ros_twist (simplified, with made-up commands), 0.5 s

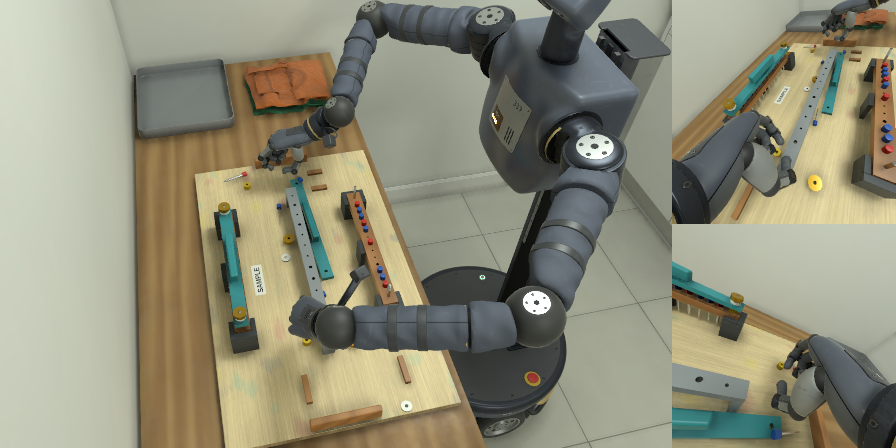R 590 -204 85, 30 10 -95, 93 -24 27, 10, tips 17 29 107, 18 64 108, 6 43 74, -10 40 66, -22 39 59. L 571 257 103, -37 -23 -90, -68 73 9, 9, tips 17 -30 107, 18 -64 108, 6 -43 74, -10 -40 66, -21 -40 59. Base. Camera 721 911 1143, -16 -65 -75, -97 23 1

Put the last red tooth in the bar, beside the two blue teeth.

right_twist: {linear: {x: 0.113, y: -0.162, z: -0.044}, angular: {x: 0.83, y: 0.09, z: -0.54}}
right_gripper: {position: 0.009}
right_thumb: {thumb_x: 0.000, thumb_y: 0.000, thumb_z: 0.000}
right_index: {index_x: 0.000, index_y: 0.000, index_z: 0.000}
right_middle: {middle_x: 0.000, middle_y: 0.000, middle_z: 0.000}
right_ring: {ring_x: 0.000, ring_y: 0.000, ring_z: 0.000}
right_little: {little_x: 0.000, little_y: 0.000, little_z: 0.000}
left_twist: {linear: {x: 0.000, y: 0.000, z: 0.000}, angular: {x: 0.00, y: 0.00, z: 0.00}}
left_gripper: {position: 0.009}
left_thumb: {thumb_x: 0.000, thumb_y: 0.000, thumb_z: 0.000}
left_index: {index_x: 0.000, index_y: 0.000, index_z: 0.000}
left_middle: {middle_x: 0.000, middle_y: 0.000, middle_z: 0.000}
left_ring: {ring_x: 0.000, ring_y: 0.000, ring_z: 0.000}
left_little: {little_x: 0.000, little_y: 0.000, little_z: 0.000}
cmd_vel: {linear: {x: 0.000, y: 0.000}, angular: {z: 0.000}}
